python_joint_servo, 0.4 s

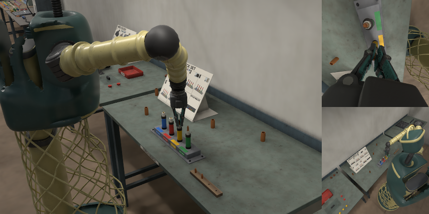R joints 115 44 42 127 87 56 -5, 561 -192 155, 0 0 -100, -99 15 0, 8. Torso joints 820. Base. Camera 252 -1682 957, 13 89 -43, 98 -17 -5
arm.servo_j([2.010, 0.773, 0.729, 2.225, 1.513, 0.972, -0.085])
arm.gripper.move(0.008)
torso.move(0.820)
base.move(0.000, 0.000, 0.000)

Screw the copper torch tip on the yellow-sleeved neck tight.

arm.servo_j([2.000, 0.777, 0.741, 2.237, 1.502, 0.987, 0.461])
arm.gripper.move(0.000)
